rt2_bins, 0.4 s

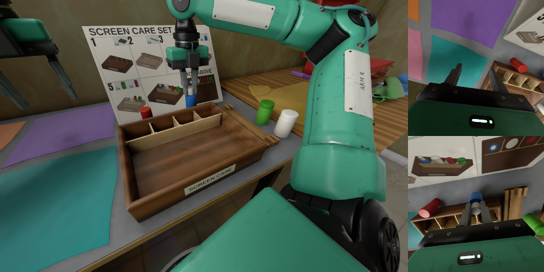R 506 -268 103, -1 0 -100, -13 -99 0, 21. L 520 55 159, -1 0 -100, 3 -100 -1, 66. Base. Head -36 40. Camera 123 -50 278, 62 -44 -65, -58 -81 0

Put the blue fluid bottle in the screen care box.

0 115 145 153 128 128 128 224 128 128 128 128 128 128 102 128 128 128 128 128
